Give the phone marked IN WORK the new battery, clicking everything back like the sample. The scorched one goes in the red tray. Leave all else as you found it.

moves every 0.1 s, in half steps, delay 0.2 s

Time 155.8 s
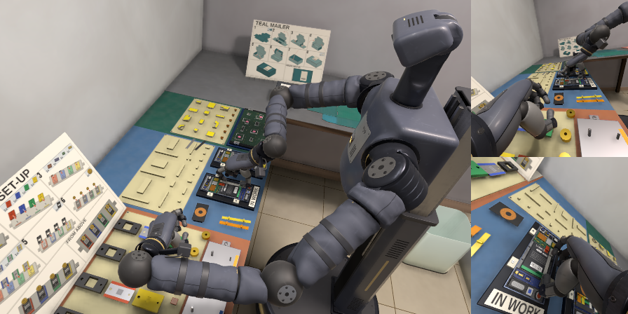C540 R518695443498600503404498527028t516517607i516577608m506543567r490542560l478541554e559649514 L485681381546578543521538410004t518466607i518439608m506457573r490460566l479461559e542663337

Rt499497501i499503505
hold
Rt500499501
Ri500501501
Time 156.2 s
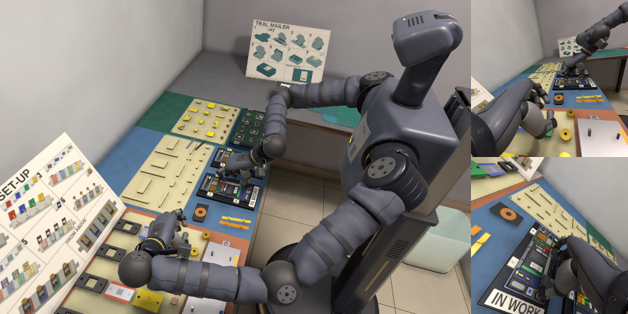C540 R518695442498600503404497527033t515514608i516580613m506543567r490542560l478541554e559649514 L485681381546578543521538410004t518466607i518439608m506457573r490460566l479461559e542663337

R501500502502500499500
R500500500505498497500
R499502498508496497500
R499506498509496496500
R499510498507498496500
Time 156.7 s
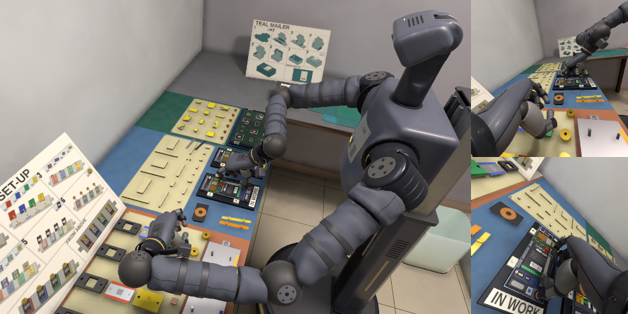C540 R518695443499600506403498526033t516514609i516581614m506543567r490542560l478541554e558648513 L485681381546578543521538410004t518466607i518439608m506457573r490460566l479461559e542663337

R502518499
R503524501i501502502
R504530499
R504532499
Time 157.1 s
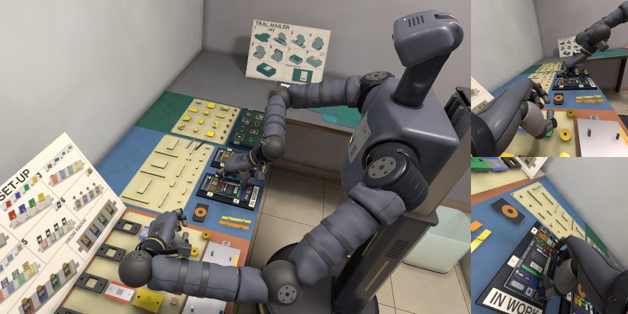C540 R517696443499599510403497524033t516514609i515580612m506543567r490542560l478541554e557648511 L485681381546578543521538410004t518466607i518439608m506457573r490460566l479461559e542663337

hold
R503524501500498493500i502502504
R503514501
R501504502t500499501i502503505e497492502
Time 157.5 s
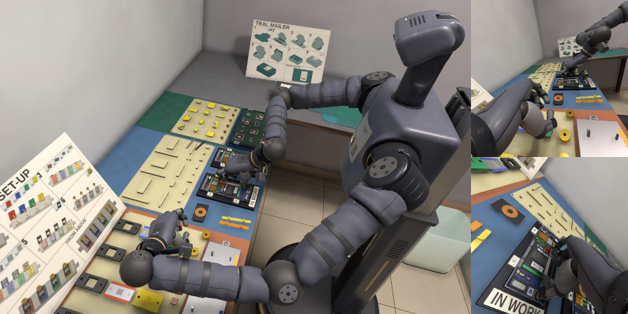C540 R518696442498599510403495525033t515514608i515581612m506543567r490542560l478541554e558648511 L485681381546578543521538410004t518466607i518439608m506457573r490460566l479461559e542663337

R500494500
R500492500
hold
Ri500501500
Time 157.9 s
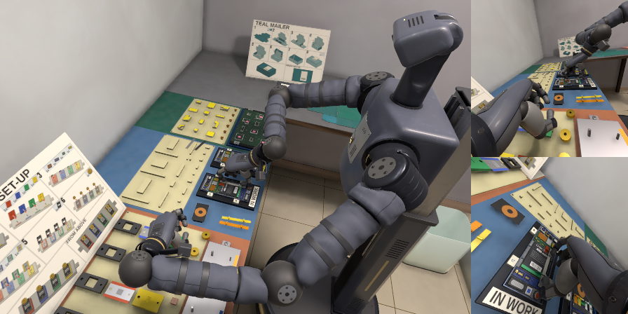C540 R518694443500599510403497524034t515513609i517582616m506543567r490542560l478541554e557647512 L485681381546578543521538410004t518466607i518439608m506457573r490460566l479461559e542663337

Ri499500499
hold
R499492498t500499501i499498496m500500502r500499502l500500501
R499480498i499498496m500500504r500498503l500500502
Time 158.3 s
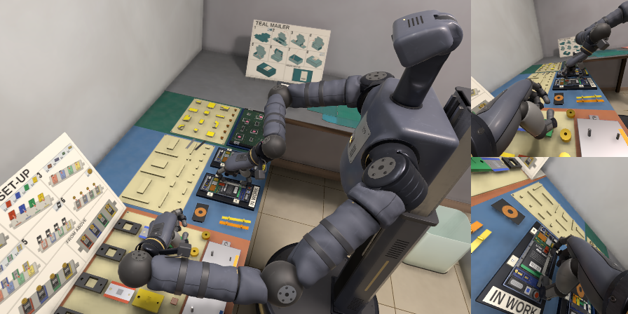C540 R518694443501599510403498524035t515513609i516583616m506543567r490542560l478541554e557646512 L485681381546578543521538410004t518466607i518439608m506457573r490460566l479461559e542663337

R502478482500498500500m500500505r500498503l500500503
R507488452497494499500m500500504r500499503l500500502
R509494427496492501500m500500503l500500502
R507498413496492501500r500500502e482504433
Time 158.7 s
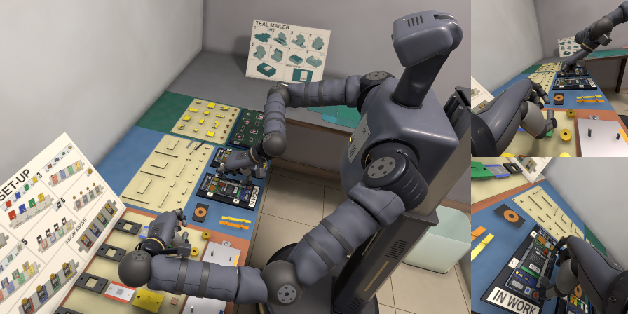C540 R518691436501600509402499521035t515512610i515581612m506543573r490539564l478541557e555646508 L485681381546578543521538410004t518466607i518439608m506457573r490460566l479461559e542663337

R508500408494490502500r500501502l501498503e484502429
R509500410494490502500e488504428
R509508420496492501500e493508435
R508520432496492501500e498510446
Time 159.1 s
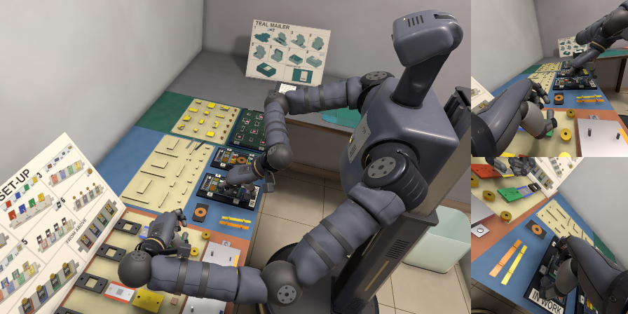C540 R520690418500600505401499515035t515512610i515581612m506543574r490540566l479539559e552647492 L485681381546578543521538410004t518466607i518439608m506457573r490460566l479461559e542663337

R505528453
R502530482498498501500
R502522499
R501510504
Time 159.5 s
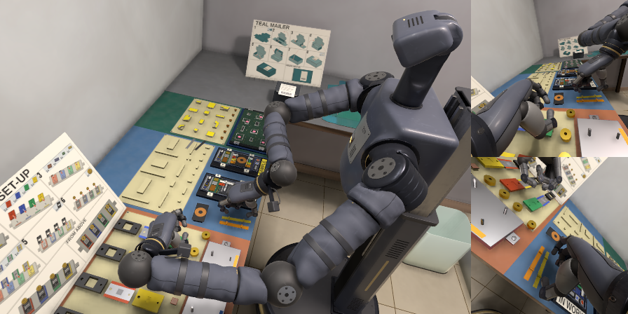C540 R521696407499600504401499511035t515512610i515581612m506543574r490540566l479539560e552649484 L485681380546578543521538410004t518466607i518439608m506457573r490460566l479461559e542663337

hold
hold
R500500500
R500502500
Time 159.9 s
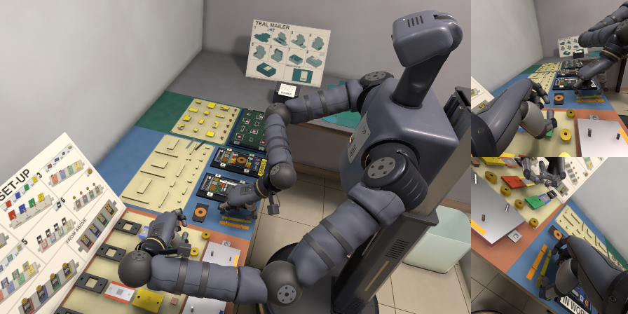C540 R521697407499600503401499511035t515512610i515581612m506543574r490540566l479539560e552650484 L485681380546578543521538410004t518466607i518439608m506457573r490460566l479461559e542663337

R500506500498500501500
R501510497
R502510499e507514500
R500506500e507514500
hold
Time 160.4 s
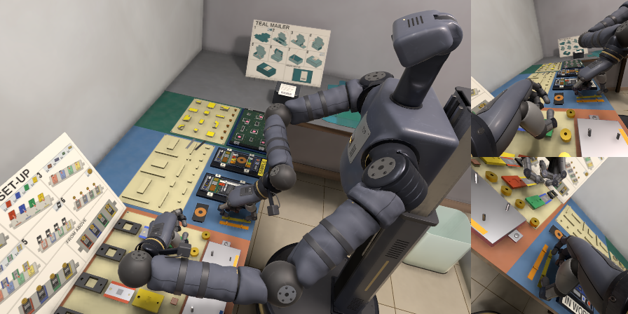C540 R521699407499600503401498511035t515512610i515581612m506543574r490540566l479539560e553652484 L485681381546578543521538410004t518466607i518439608m506457573r490460566l479461559e542663337

hold
hold
R502502499t501508496i501492496
R500504500t500504500i500499500
R500504500t500503500i500498500m500500499r500500499l500500499
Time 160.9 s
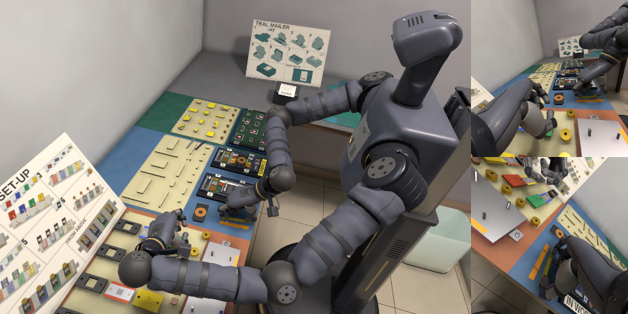C540 R521699407499600503401498511032t516514610i515579611m506543574r490540566l479539560e554653484 L485681381546578543521538410004t518466607i518439608m506457573r490460566l479461559e542663337

R501504502t500501501i500499500m500500497r500500497l500500498
Ri500497499l500500497
Rm500500497r500500497
R500498500t500502500m500500497r500500497l500501498
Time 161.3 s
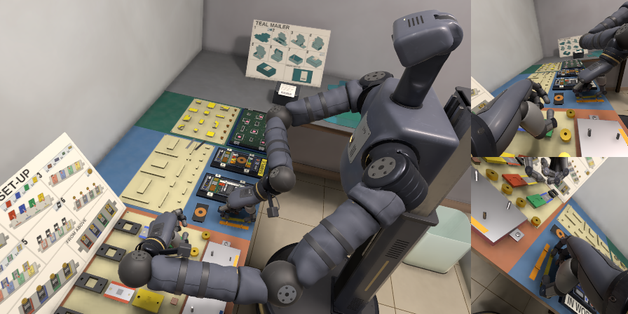C540 R521700407499600503401498511029t516516609i516577610m506543571r490540564l479539558e554653484 L485681381546578543521538410004t518466607i518439608m506457573r490460566l479461559e542663337

R500492500
R500488500r499501498l500501498
R500486500m500500499
Rt500502499m500501499
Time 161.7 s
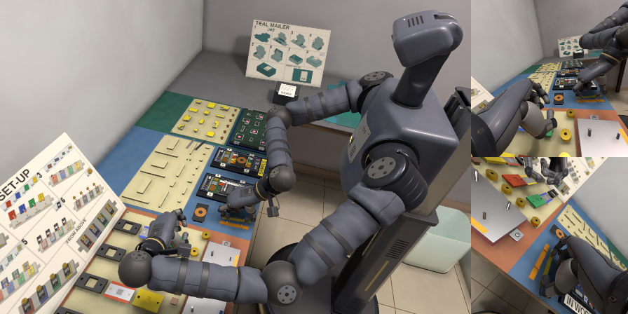C540 R521699407499600503401498511028t516517609i516576610m506543569r490540561l479540556e553652484 L485681381546578543521538410004t518466607i518439608m506457573r490460566l479461559e542663337

Rt500503499i500498499m500501498r500501499l500501499
Rt500504499i500497499m500501498r500501498l500501498
Ri500495498m500500497r500501498
R501496502m500500497r500501498l501500498
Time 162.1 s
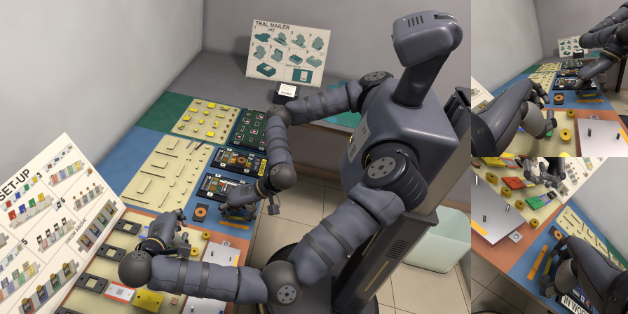C540 R521697407499600503401498511028t515517609i516577610m506544567r490541560l478541554e553652484 L485681381546578543521538410004t518466607i518439608m506457573r490460566l479461559e542663337

R501486502t500503499i500497499r500501498
R499474506t500502499i500498499l500501498
R494468528500504500500i500499499l500501499
R491470554500506500500t500501499
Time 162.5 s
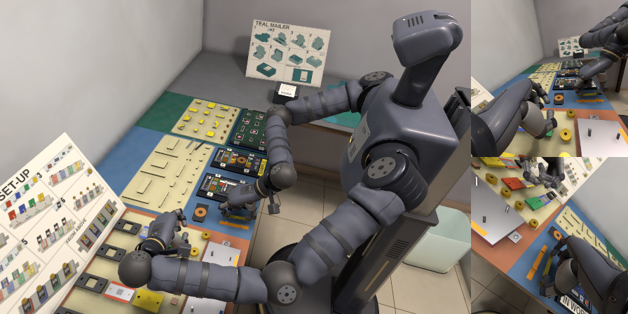C540 R521695407499600503401498511029t515517609i516576610m506544564r490543557l479541552e553651485 L485681381546578543521538410004t518466607i518439608m506457573r490460566l479461559e542663337

R487482578500510500500m500500501r500500501l501499501e504488567
R483494590500512500500e510492575
R482500589500512500500i500499500m500500502r500499502l500499502e516498574
R486502577500510500500e517498565
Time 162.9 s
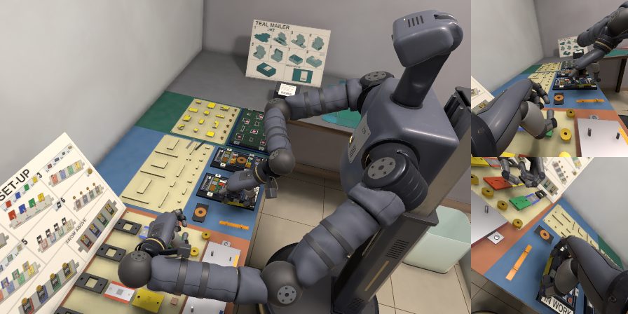C540 R519690421499600503402498517029t515517608i516577609m506544564r490543557l478541552e554649498 L485681381546578543521538410004t518466607i518439608m506457573r490460566l479461559e542663337

R492512549500506500500l500500501
R497520521500504500500m500500501r500500501
R499516506l501500501
hold
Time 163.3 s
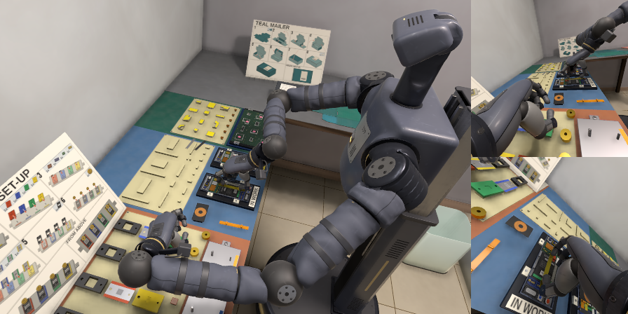C540 R516692435499600502403498523029t515517608i516577609m506544566r490542559l478541553e557650508 L485681381546578543521538410004t518466607i518439608m506457573r490460566l479461559e542663337

hold
Rm500500501
hold
R501502497500502500500t501500500
R499506498
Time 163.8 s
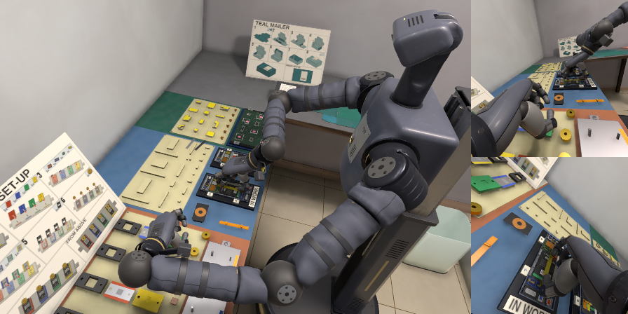C540 R516693435499600502403498524029t515517608i516577609m506544567r490542560l479541554e557650508 L485681381546578543521538410004t518466607i518439608m506457573r490460566l479461559e542663337

R499508498499502498500
R500508500t500501500i500500499
R500506500
hold
